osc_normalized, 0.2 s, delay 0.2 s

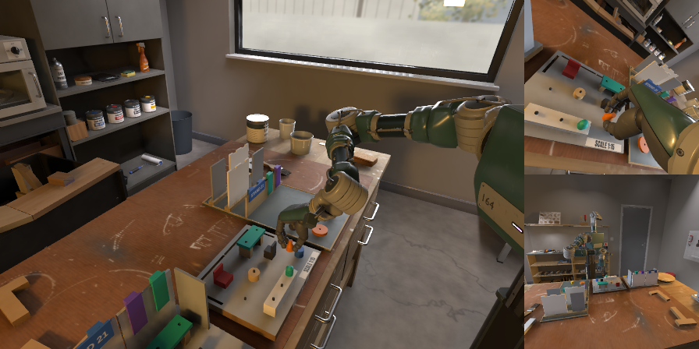R 447 -153 116, 3 0 -100, 77 -64 3, 12, tips 15 33 124, 24 59 125, 6 59 125, -10 42 56, -22 41 51. Base. Camera 536 458 656, -2 -87 -49, -100 0 2

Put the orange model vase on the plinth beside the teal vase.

[0.052, 0.171, -0.081, 0.000, 0.000, 0.000, 1.00, 0.000, 0.000, 0.000, 0.000, 0.000, 0.000, 0.000, 0.000, 0.000, 0.000, 0.000, 0.000, 0.000, 0.000, 0.000, 0.000, 0.000, 0.000]
